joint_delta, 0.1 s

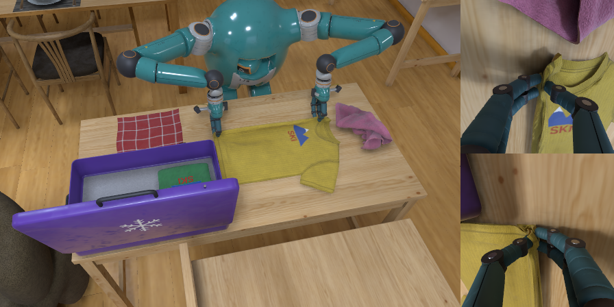R joints 107 88 -75 142 -99 79 81, 406 -222 23, 21 -1 -98, -98 1 -21, 0, tips 0 -11 145, 12 4 146, -12 4 146. L joints 111 85 -77 141 -99 79 84, 408 205 27, 21 -1 -98, 98 0 21, 3, tips 0 18 145, 12 -1 147, -12 -3 146. Torso joints 333. Base. Camera 1339 -383 1097, -60 14 -79, 21 98 1

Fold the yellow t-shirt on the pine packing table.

R504495502491526508486541t500475501i500531501m500529501 L503499503493524503491538t500519500i500467500m500471502 B500500500
